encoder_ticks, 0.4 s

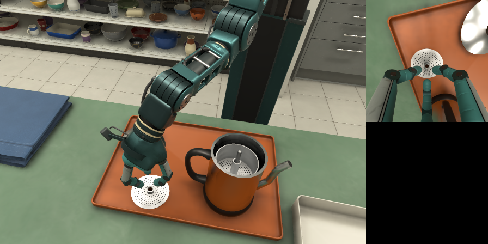R joints 8 35 57 -13 -54 -159, 624 -97 66, 0 0 -100, -91 42 0, 28, tips 0 -22 153, 19 11 152, -19 11 153. Torso joints 769. Camera 903 120 605, -64 -30 -71, -45 89 3
2137,2442,2702,1894,1431,237,28,0,-22,153,19,11,152,-19,11,153,769

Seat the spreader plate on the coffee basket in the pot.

2135,2440,2691,1889,1445,244,28,0,-22,152,19,11,153,-19,11,153,769
